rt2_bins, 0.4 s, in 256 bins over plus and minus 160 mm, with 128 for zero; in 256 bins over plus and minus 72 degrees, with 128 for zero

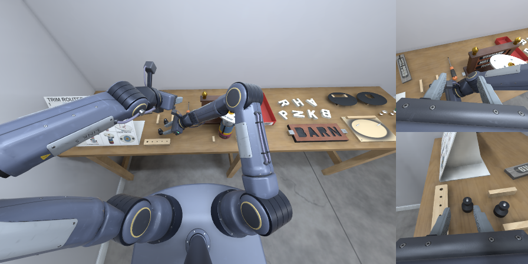R 511 165 67, 8 82 -56, 99 -10 0, 44. L 452 76 368, 72 -33 -61, -42 -91 0, 60. Base. Head -3 56. Camera 44 -3 727, 55 -3 -83, -6 -100 0

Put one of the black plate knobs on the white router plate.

0 136 141 119 128 129 130 154 128 129 128 128 128 128 116 128 128 128 128 128
